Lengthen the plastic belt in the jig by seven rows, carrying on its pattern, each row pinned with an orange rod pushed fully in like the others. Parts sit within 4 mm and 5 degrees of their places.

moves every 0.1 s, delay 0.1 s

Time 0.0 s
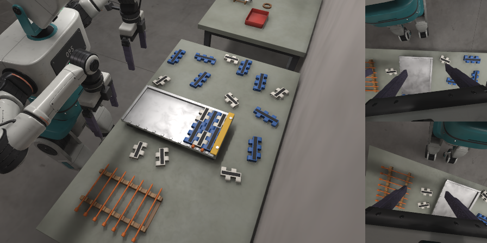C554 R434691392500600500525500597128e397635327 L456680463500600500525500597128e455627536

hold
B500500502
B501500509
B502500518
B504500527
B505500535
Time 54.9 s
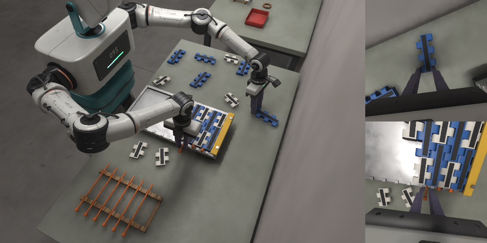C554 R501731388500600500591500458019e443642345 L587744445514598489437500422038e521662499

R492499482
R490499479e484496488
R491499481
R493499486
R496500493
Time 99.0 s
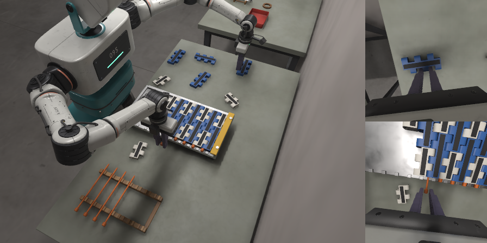C554 R479731388500600500590500457019e430642334 L576744518500600500460500409019e510656547

R496500493
hold
hold
R499500498 L499492500
R498500495500500500480 L496483497
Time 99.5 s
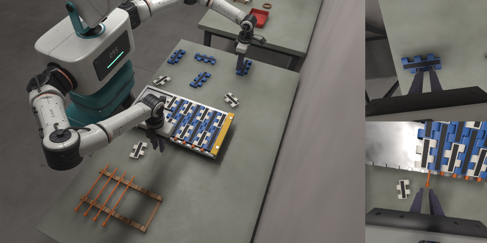C554 R477731385500600500591500457019e428642333 L576744518500600500460500409019e510656547

L488476489
L479473481
L470478474
L463486469e493490508
L461491466
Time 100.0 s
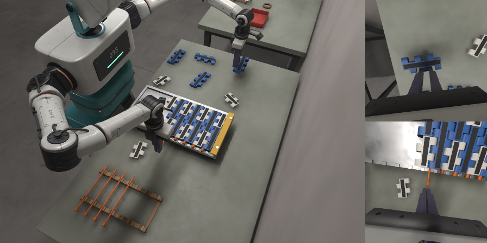C554 R477731384500600500591500458000e427643332 L565732508501600500460501409019e505650553

R500500501 L460494465
R503500506 L459495464
R507500513 L459495464
R510500519e519497512 L459495464500501501500
R511500522e521495515 L459495464
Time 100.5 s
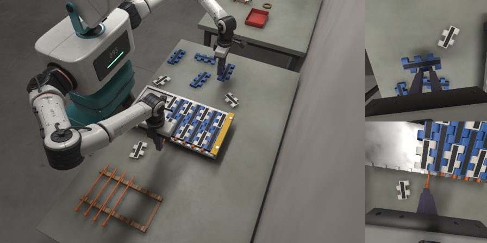C554 R478731387500600500591500458000e429643334 L545729490501600500460501408019e505648553

R509500520 L460495464
R508500516 L460495465
R505500510 L459494464e511488476
R502500505 L459494464e511486473
L459494464499501501500e511488469
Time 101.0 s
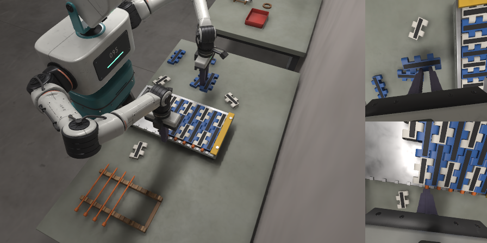C554 R483731397500600499590500457000e438641340 L523726470500600501459501409019e510643542

R500500499 L459495465e510488465
R497499493 L460495465
R494497487 L460495464
R491497485 L459495464
R489499483500500500510 L460494465
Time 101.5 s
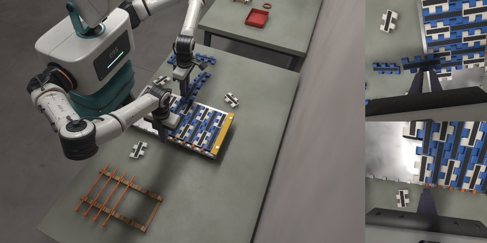C554 R482730394500600500590500457000e436641338 L501723450500600500458500409019e516636521

R484499475500500500507 L460494465499501500500
R479498467500500500508 L460495465
R474497461 L462497466e491491451
R472497458 L465499469
R472497457 L472504475
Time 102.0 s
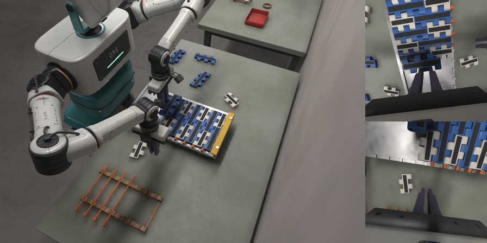C554 R472729378501600500591499457009e419642328 L479720431500600500457501410019e515631493

R472498457500500501507e450505489 L480510483
R472498457 L490511491
R472497457499500501503 L497510497
R472497457 L500506500
R472497457499500501503
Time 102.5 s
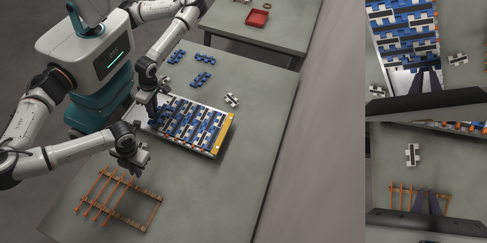C554 R457728354501600501591500458015e389647322 L470725422500600500457500409019e511633480

R472497456
R473497456499501501503
R474498458
R476500461
R480503469
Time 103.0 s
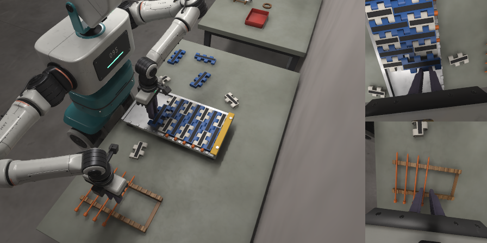C554 R442726330500600500590500457021e366657325 L470725423500600500457500410019e512633480

R486507478
R493509488
R498508496500500500500
R500504499
R500501500
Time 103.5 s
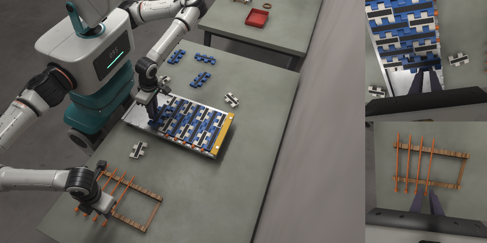C554 R435730320500600500590500457021e360660327 L470725423500600500457500410019e512633480

hold
hold
L501502500500501500500
L502504500
L502507500
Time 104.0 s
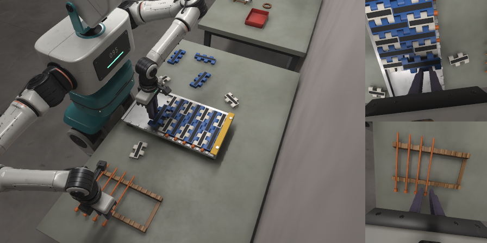C554 R435730320500600500590500457021e360660327 L470726423500600500456500410019e512633480

L502510500
L501511499
L501510499
L501506500
L501504500500500500510
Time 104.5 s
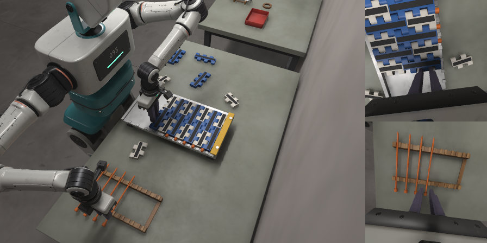C554 R435730320500600500590500457021e360660327 L471731422500600500457500410019e512636479

hold
hold
hold
hold
hold
R500508499500499500500 L500495500
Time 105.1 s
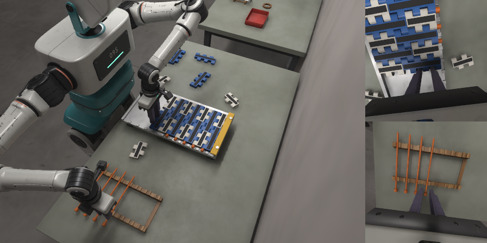C554 R435730320500600500590500457021e360660327 L471732422500600500457500410029e512637479

R500516498 L500489500
R499519498500499500500 L500483500
R499519499 L500480500
R500515500 L499482500
R501510500 L500487500
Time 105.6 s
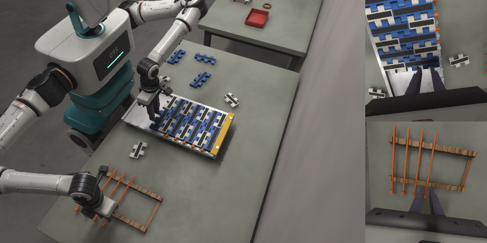C554 R435738319500600500591500458021e361660326 L471725422500600500457500410029e512633481

R500505500 L500494500
hold
L500500500
R500500500500500500479
hold
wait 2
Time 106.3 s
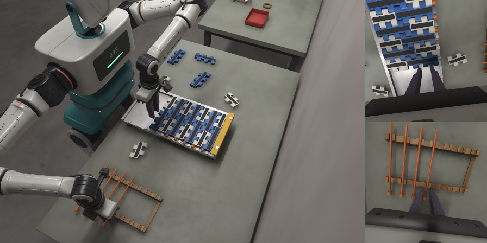C554 R435741319500600500591500458021e361660326 L471721422500600500456500410029e512632482

hold
hold
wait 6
R500499500
R500493500
R500485501
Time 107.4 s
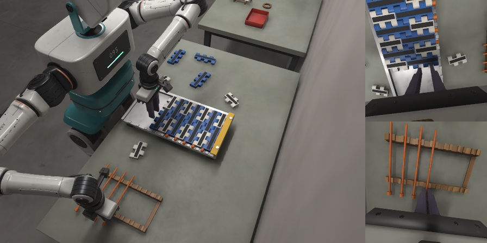C554 R435740319500600500591500458004e361660326 L471721422500600500457500410029e512632482

R502476505
R506471511
R512476522
R517484533
R519492540e523485492 Le500500500
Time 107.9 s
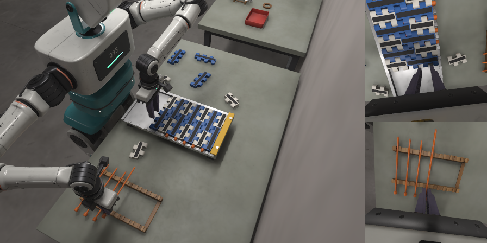C554 R439728327500600500591500458004e365658325 L471721422500600500457500410029e512632482

R521497543500501500500
R520499540
R516501535
R512500525
R508500517
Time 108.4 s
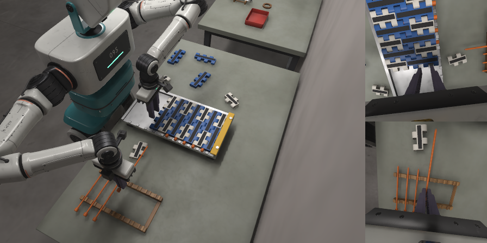C554 R448726346500600499590500457004e378651322 L471721422500600500457500410029e512632482

R505500509
hold
R500500500501500500500
hold
hold
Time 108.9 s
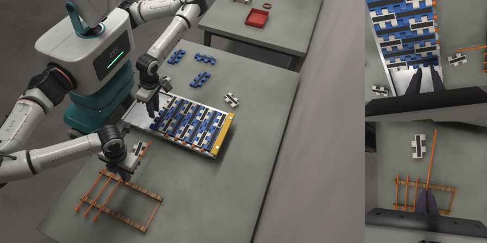C554 R450726351500600500590500457004e381650322 L471721422500600500456500410029e512632482

B499500500
B490500500
B475500500
B462500500
B458500500
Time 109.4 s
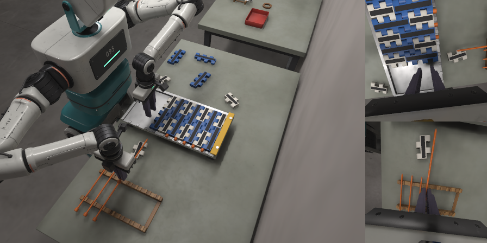C554 R444727354499600500590501457004e377650324 L465722425500600500457500410029e507632484

B463500500
B477500500
hold
hold
hold
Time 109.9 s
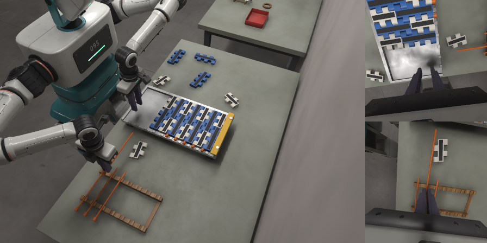C554 R432726360500600500590500457004e363650331 L452721432500600500457500410029e493632491

hold
hold
hold
hold
R507502499 L502493503500501500500
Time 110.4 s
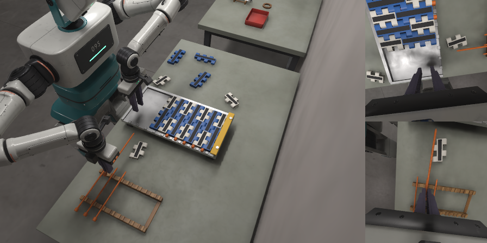C554 R432726360500600500590500457004e363650331 L453721431500600500456500410029e494632491

R516504497 L505485508500503500500
R528507495 L514485520500508500500
R538508495 L523490532500512500500
R540509499 L529496539500515500500
R537508504 L531502542500517500500
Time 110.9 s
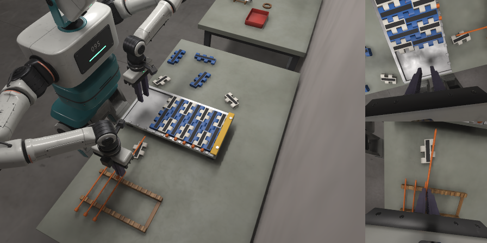C554 R446730358499600500590501457004e375648331 L461715442500600499444499417029e496631503

R525504509 L532505544501517500500
R514501512e517495504 L532506544501517500500
R505500508 L531505545501517500500
L532505544501517499500e489514556
L532506544501517499500e484513553
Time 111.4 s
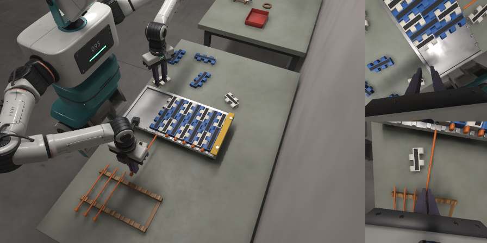C554 R455731363500600500590500457004e389646333 L478718467499600499420499439029e497639536

L532505544501517500500
L532505544501518500500
L532506544501518499500
L532505544501517499500
L532505544501517499500
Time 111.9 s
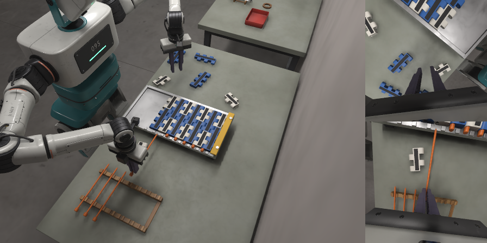C554 R455731362500600500590500457004e389646333 L495721491500600499405499469029e485648564

L533505544500517499500
L533505543500517500500
L533505544501517500500
L533505544501518499500
L533505543501518499500
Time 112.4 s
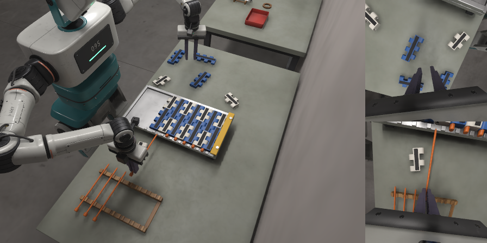C554 R455731362500600500590500457004e388646333 L513724516499600499400499501029e472656578

L532506543501517499500
L530507541501516499500
L528508537501515499500
L522512529501512499500
L516515520500508499500
